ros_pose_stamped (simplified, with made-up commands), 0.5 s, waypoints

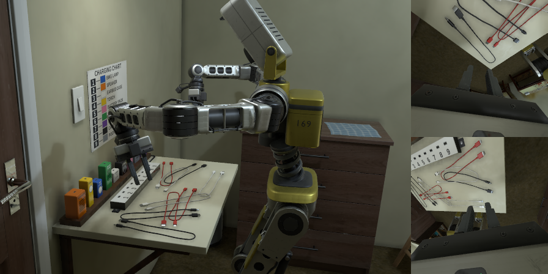R 380 -311 210, -10 34 -93, 0 -94 -34, 26. L 401 302 169, -37 13 -92, -79 -57 24, 29. Base. Camera -22 1434 672, 19 -94 -29, -98 -21 3
right_pose: {position: {x: 0.3796, y: -0.3110, z: 0.2102}, orientation: {x: -0.983, y: -0.010, z: 0.051, w: 0.174}}
right_gripper: {position: 0.0260}
left_pose: {position: {x: 0.4006, y: 0.3025, z: 0.1690}, orientation: {x: 0.864, y: -0.462, z: -0.199, w: 0.030}}
left_gripper: {position: 0.0292}
base: {forward: 0.0000, left: 0.0000, turn_left: 0.000}

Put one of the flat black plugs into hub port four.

right_pose: {position: {x: 0.3796, y: -0.3108, z: 0.2103}, orientation: {x: -0.983, y: -0.010, z: 0.051, w: 0.174}}
left_pose: {position: {x: 0.4090, y: 0.2931, z: 0.1436}, orientation: {x: 0.683, y: -0.689, z: -0.222, w: -0.100}}
